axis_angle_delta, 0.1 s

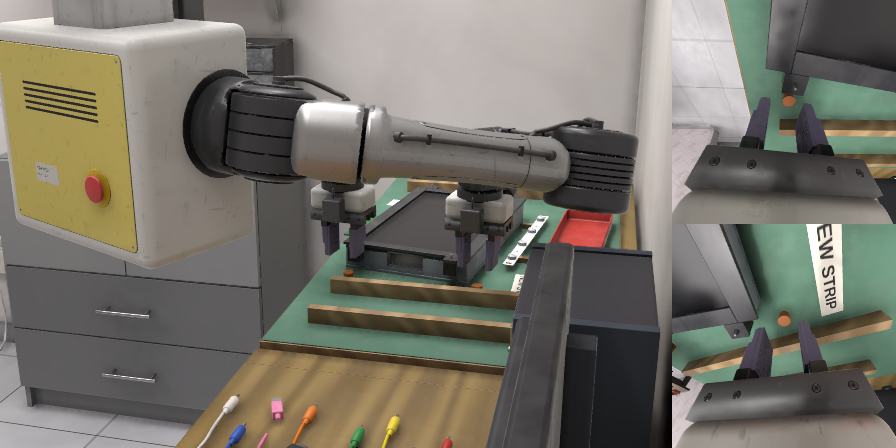R 473 -243 74, 0 0 -100, 27 -96 0, 34. L 392 -35 70, 0 -1 -100, 28 -96 1, 34. Base. Camera -706 -990 586, 71 63 -31, 66 -75 -2

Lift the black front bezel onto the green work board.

right position: 1.2 2.3 1.6; rotation: 0.20 0.78 0.59 0.1; gripper: 4.0
left position: 0.3 3.1 2.2; rotation: -0.96 -0.27 0.01 2.4
